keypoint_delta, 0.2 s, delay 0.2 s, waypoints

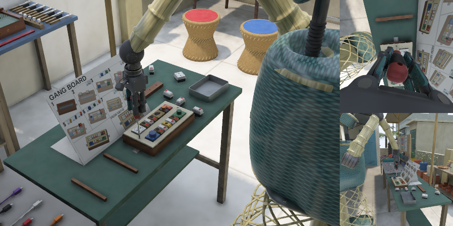R -140 904 1289, 1 100 0, -53 1 85, 30. Base. Camera 1905, -1 59 81, 100 2 0

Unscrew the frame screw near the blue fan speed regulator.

R500503500491499532509499468 B500500500
